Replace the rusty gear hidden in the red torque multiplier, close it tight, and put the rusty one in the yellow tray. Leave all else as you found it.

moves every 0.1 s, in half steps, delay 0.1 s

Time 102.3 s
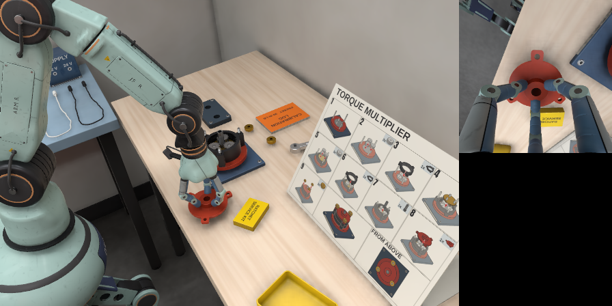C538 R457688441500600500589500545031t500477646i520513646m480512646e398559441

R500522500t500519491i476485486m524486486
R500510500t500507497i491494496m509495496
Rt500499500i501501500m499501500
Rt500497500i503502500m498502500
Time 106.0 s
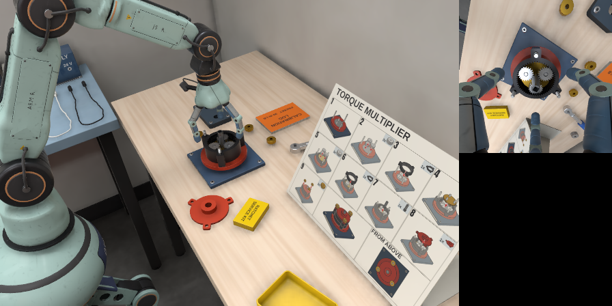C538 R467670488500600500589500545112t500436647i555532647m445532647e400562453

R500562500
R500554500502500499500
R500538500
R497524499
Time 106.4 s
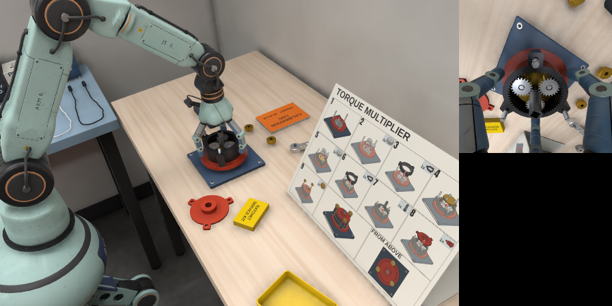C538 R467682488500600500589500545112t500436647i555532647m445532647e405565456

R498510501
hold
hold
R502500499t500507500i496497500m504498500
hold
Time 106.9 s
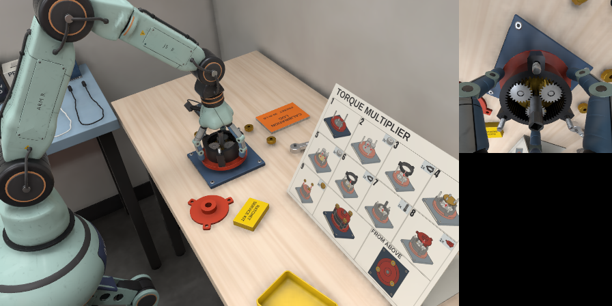C538 R466684488500600500589499545111t500436647i555532647m445532647e407566457

R500500500t500505500i496498500m504497500
Ri495498500m504497500
Ri495498500m504497500
Rt500501500i496497500m504498500
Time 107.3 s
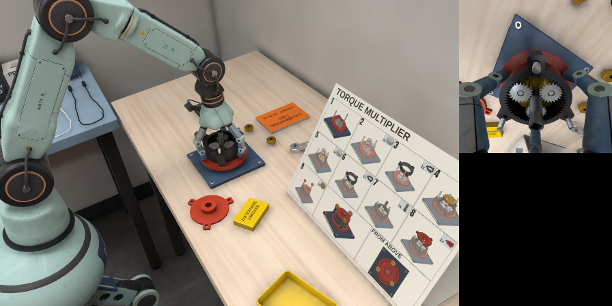C538 R466684488501600500589499545099t500442647i550529647m450529647e407566457

Rt500503500i496497500m501500500
Rt500504500i500499500m500501500
Ri500501500
Rt500507500i488493500m512493500
Rt500527496i463479491m537478491
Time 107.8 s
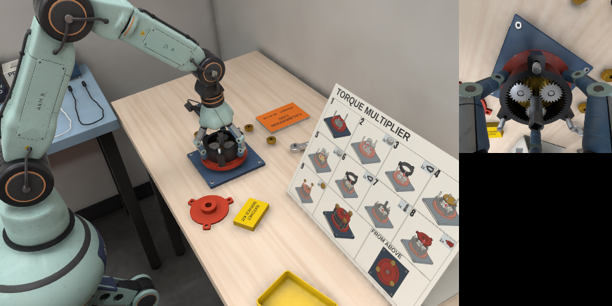C538 R466684488500600500589499545096t500445647i549528647m451529647e407566457

Rt500545486i445468473m555468474
Rt500550482i441466466m559466467
hold
hold
Rt500548483
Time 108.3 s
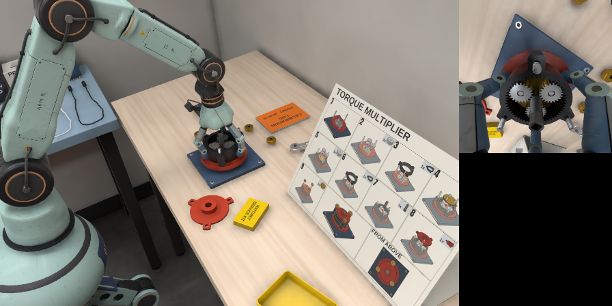C538 R466685488500600500589499546091t500448646i546527646m453528646e407566457

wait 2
R500490500
R500480500
R500464500
R500450500
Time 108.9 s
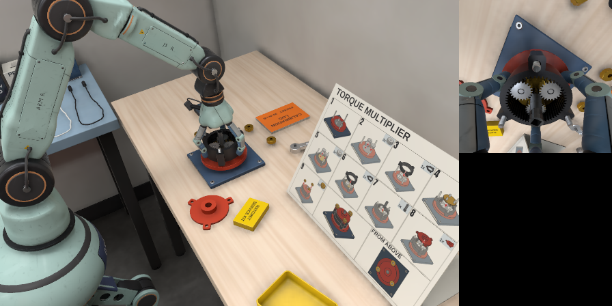C538 R467683488500600500589500546091t500448646i546527646m453528646e406566456

R500438500
R500440500
R500446500
R498450501
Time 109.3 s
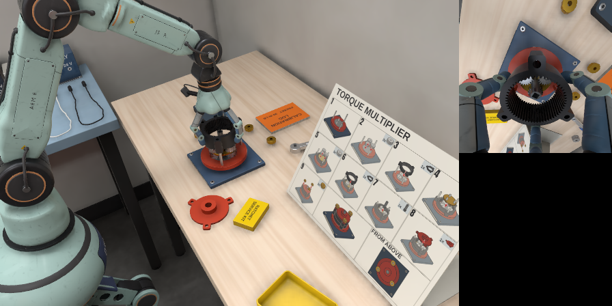C538 R467671488501600500589499546091t500448646i546527646m453528646e401562454

R495454503
R486458508
R469470521
R450480537
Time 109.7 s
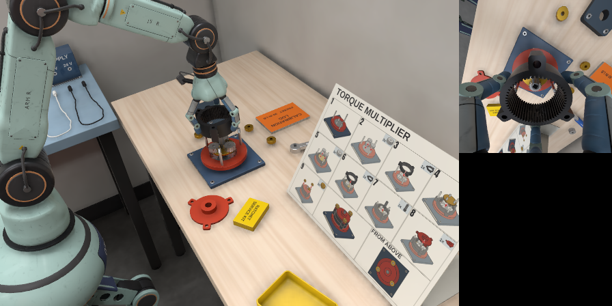C538 R465663490501600500589499545091t500448646i546527646m453528646e397560452

R434492550
R424502556
R423508559
R423510559501500502500
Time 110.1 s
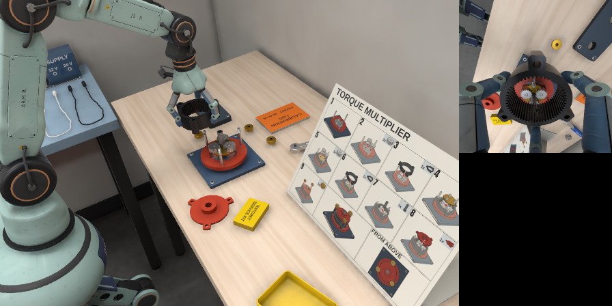C538 R450663501501600500589499545091t500448646i546527646m453528646e391558453

R422514560
R422518557
R424524556
R427532556
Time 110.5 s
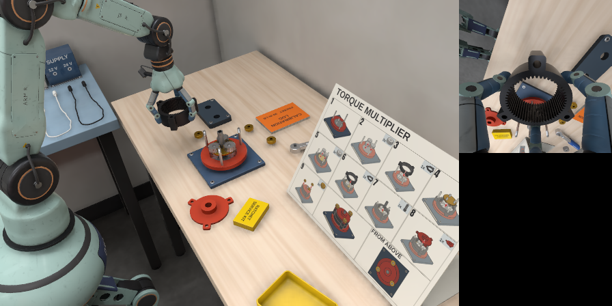C538 R433668514501600500589500545091t500448646i546527646m453528646e388557455

R432544551
R442558543i441467466
R459564532
R473564521
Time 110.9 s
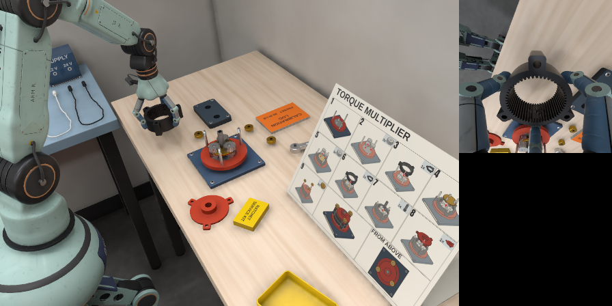C538 R419680524501600499589500545091t500448646i546527646m453527646e388560463

R487554510
R497540502
R499524498
R499518498t500537490i452472480m548472481
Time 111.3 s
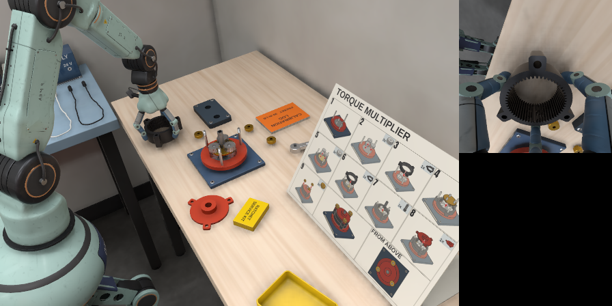C538 R416691526500600500589500545091t500448646i546527646m453527646e391565472

R500508500t500513499i482490498m518490498
Rt500499500i501501500m499501500
Rt500497500i503502500m498502500
Rt500496500i504502500m497502500
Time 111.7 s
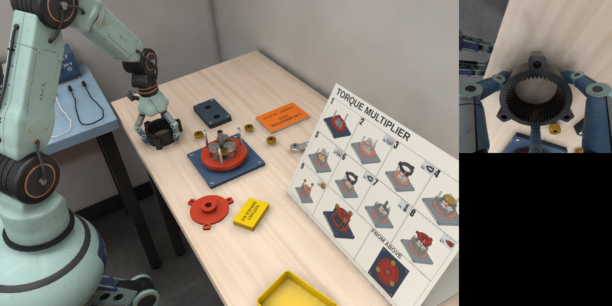C538 R416693526501600500589499545095t500446646i547528646m451528646e392565473

Rt500493500i506503500m495503500
Ri504502500
Rt500497500i502500500m499500500
R500498500
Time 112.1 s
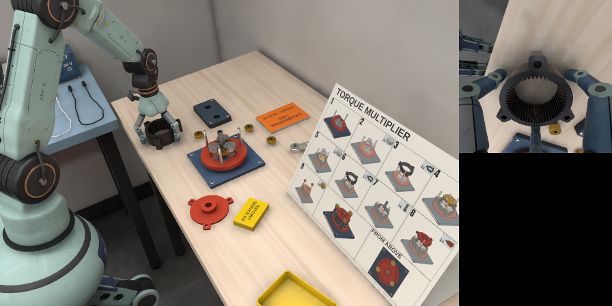C538 R416693526500600500589500545107t500439646i552531647m447531646e392566473

R500486500
R500474500
R499460498
R501450497t500507500i495497500m506497500
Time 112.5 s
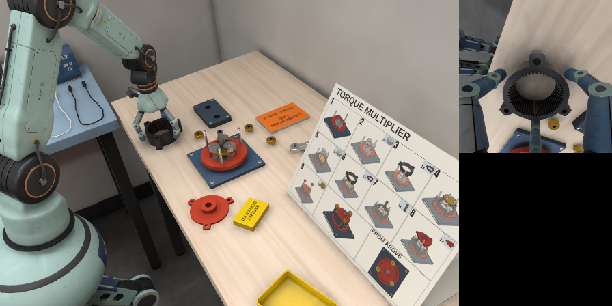C538 R416689526500600500589500545106t500439646i553530647m447530646e391564471

R510440494500506500500i490494500m510494500
R521438485500514500500i491495500m505497500
R545440466500522500500t500501500i496497500m505497500
R569446448500528500500i495497500m506497500
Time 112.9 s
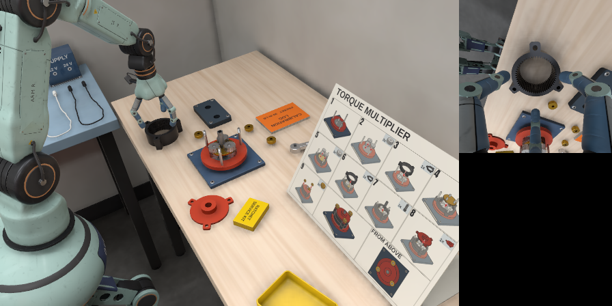C538 R420676523500600501592499539089t500446646i544525647m455526646e388560464

R584454437500532500500t500518499i475486495m526485495
R590462433500532500500t500503500i499500500m501500500
R589470431498532501500t500506500i498499500m501499500
R591474430497532499500t500495501i512507502m488507502
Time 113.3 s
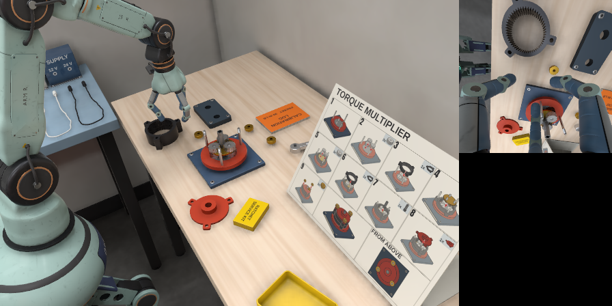C538 R438667510500600501599500516066t500454646i533519646m467520645e388557455

R591478430497532499500m493504501
R592484432499530498500
R587494435499528498500t500499500
R572506445497524499500
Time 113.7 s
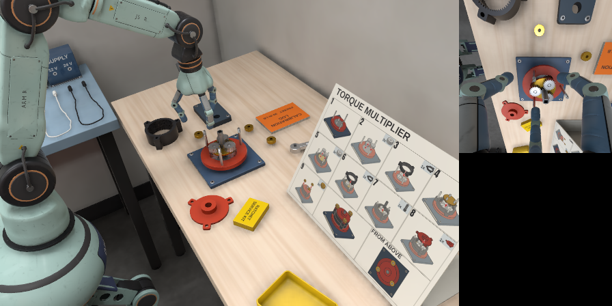C538 R458662495500600501600501493081t500451647i542524647m458524647e393558452

R545516466499518498500
R523520484499512498500
R509514495
hold
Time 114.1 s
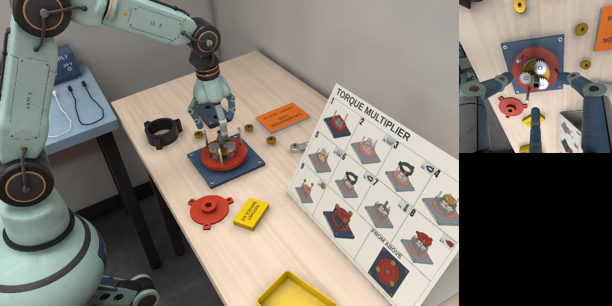C538 R467665488500600501598501481082t500451647i542524647m458525647e398561452

hold
hold
R500512500
R498528501
R500546500
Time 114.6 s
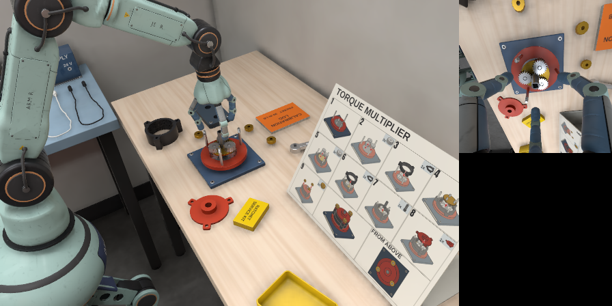C538 R467666488500600500598500481082t500451647i542524647m458525647e399561453

R500558500
R500560500
R500550500
R500534500
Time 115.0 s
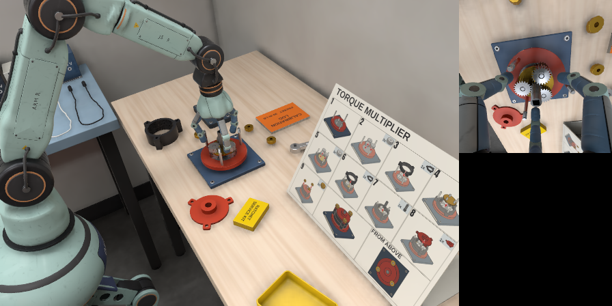C538 R467678488500600500598500481082t500451647i542524647m458525647e404564455

R500522500
R500510500
hold
hold
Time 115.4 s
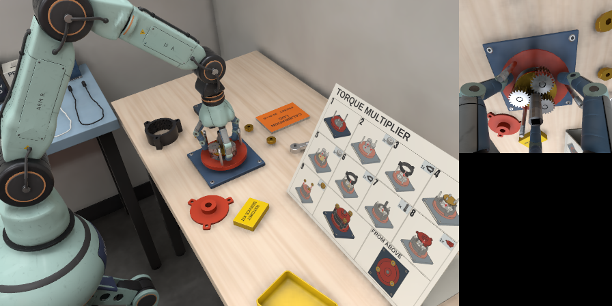C538 R467683488500600500598500481082t500451647i542524647m458525647e407566457

Rt500506500i495497500m505497500
Rt500503499i496498499m504498499
Rt500513498i484490497m516490497
Rt500505500i496497500m504497500
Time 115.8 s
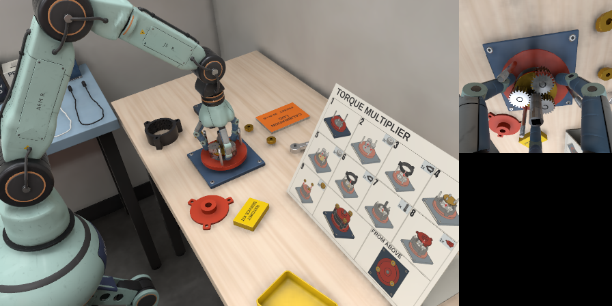C538 R467683488500600500598500481074t500455646i538522646m461522646e406566457

Rt500504501i501500501m499500501
Rt500510498i486493497m514493497
Rt500522493i471484489m529484489
Rt500531488i460477480m539478480
Rt500530489i462478481m538478481
hold
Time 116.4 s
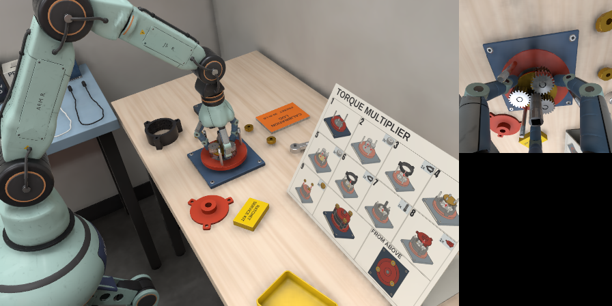C538 R467683488500600500598500481064t500460646i535520646m465520646e406566457

hold
R500490500
R500480500
R500464500
R500454500
R500446500
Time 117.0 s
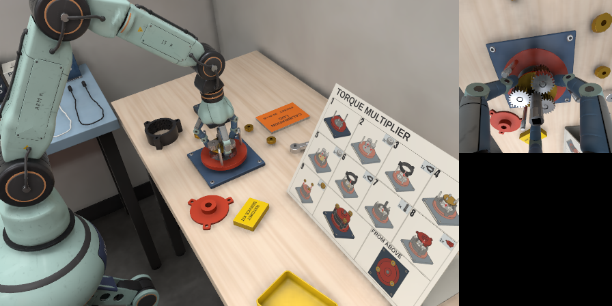C538 R467680488500600500598500481064t500460646i535520646m465520646e405565456

R500446500
R501452497
R502456492
R506464475
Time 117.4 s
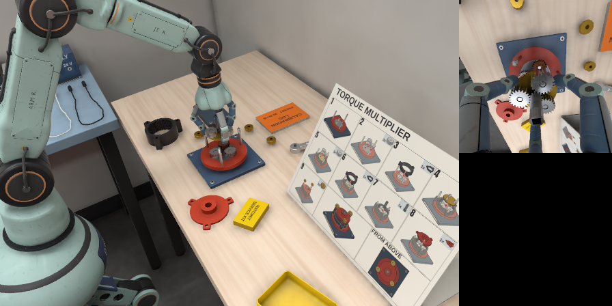C538 R467669488500600500598500481064t500460646i535520646m465520646e400562453

R512472455
R518488433i462479481m538479482
R523498415
R527504406
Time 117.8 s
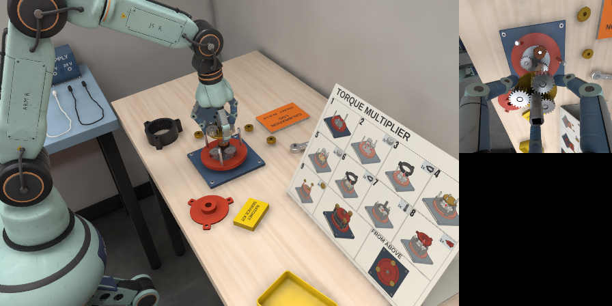C538 R469664479500600501598500481064t500460646i535520646m465520646e398560450

R528508403
R526512404
R527514402
R526516404497500499500
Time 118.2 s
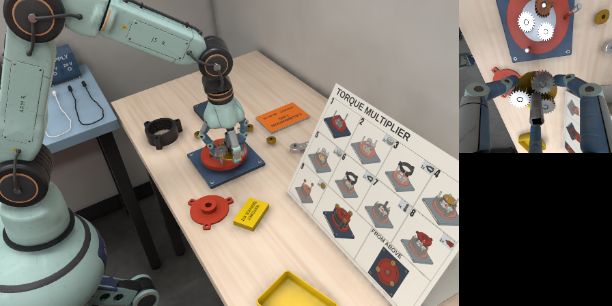C538 R475666458500600501598500481064t500460646i535520646m465520646e401560445

R527516402
R528514403
R528514403
R526518404i461480481m538479481
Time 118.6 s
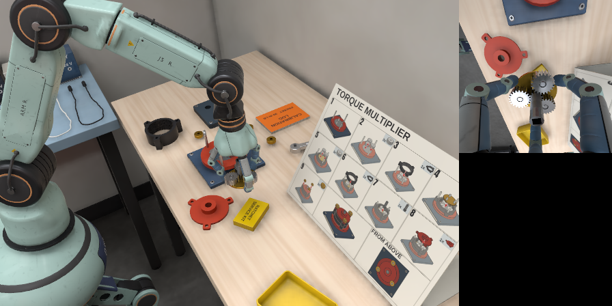C538 R482670437500600501598500481064t500460646i535520646m465520646e407563439

R525522407
R526532409
R525540414
R519550432
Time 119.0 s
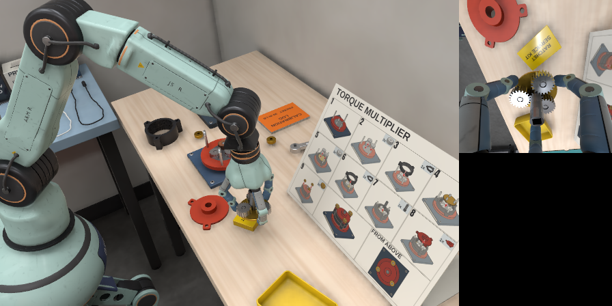C538 R487676416500600501598500481064t500460646i535521646m465521646e415568432

R513554452
R507550473
R503540489
R500528500
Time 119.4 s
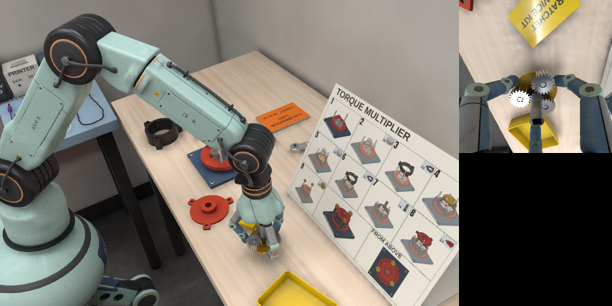C538 R491687405500600501598500481064t500460646i535521646m465521646e423575426

R499518503t500522493i470484488m531484488
R498508501t500508499i489494498m511494498
R500502500t500499500i501500500m499500500
R500502500t500497500i502501500m497501500
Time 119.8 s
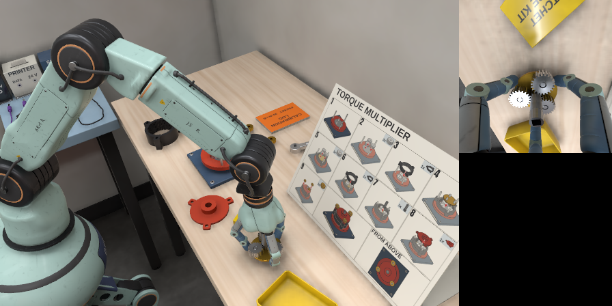C538 R491692405500600500598500481065t500460646i535521646m465521646e425576425

Rt500495500i504502500m496502500
Rt500492500i507504500m493504500
Ri506503500m495503500
Rt500496500i503502500
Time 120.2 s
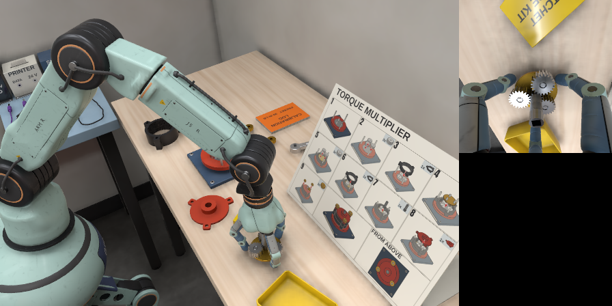C538 R491692405500600500598500481076t500454646i540523646m460523646e425577425

R500498500i501500500
R500484500
R500470500
R498454501
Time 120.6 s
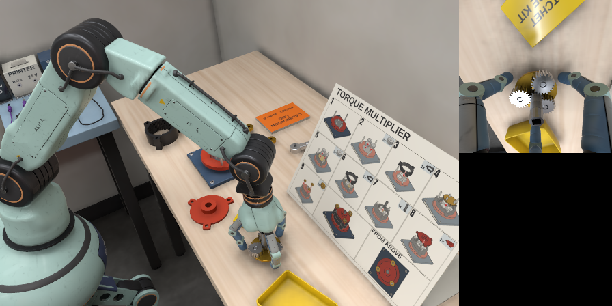C538 R491691405500600500598500481083t500450646i543525646m457525646e424576426

R500444500
R500442500
R499442503t500506500i495497500m505497500
R495446515500494500500t500512500i490494500m510494500
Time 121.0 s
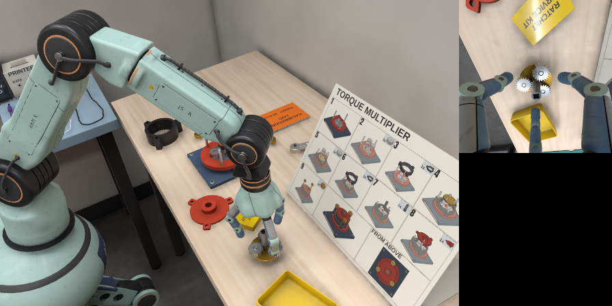C538 R491680405501600500598499481083t500450646i543525646m457525646e419572427

R489450535500488500500t500512500i490494500m510494500
R480458571500482500500t500512500i490494500m510494500
R472466604501478502500t500511500i490494500m510494500
R467476619501474502500t500510500i490494500m510494500
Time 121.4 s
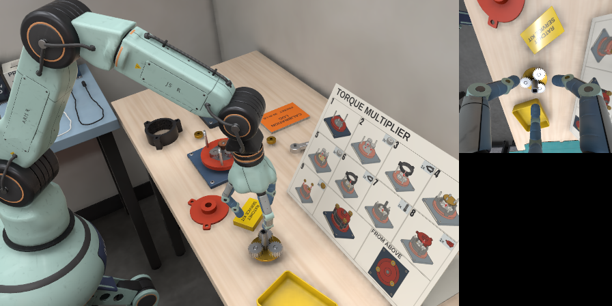C538 R488669413501600500599499489059t500464646i533519647m467519646e412566431

R465484620500474500500t500506498i491495497m509495497
R466486624500474500500t500503500i497498500m503498500
R467488623501474502500t500508497i490494496m510494496
R467490623501474502500t500518493i478488489m521488489
